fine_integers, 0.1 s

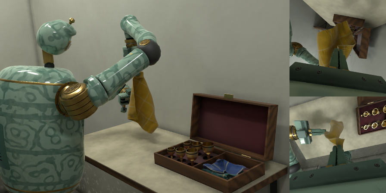R 489 -19 359, 4 -1 -100, 0 -100 1, 2. L 526 49 190, -21 -95 -24, 98 -22 -1, 2. Base. Camera -420 -1295 586, 58 79 -21, 79 -61 -8
48897,-1902,35945,31269,29,582,169,52630,4880,18997,15634,12576,-12326,168,0,0,0

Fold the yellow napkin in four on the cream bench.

50226,-2424,35274,31217,693,893,0,53507,5671,19725,16073,13376,-11358,2,-3,7,0
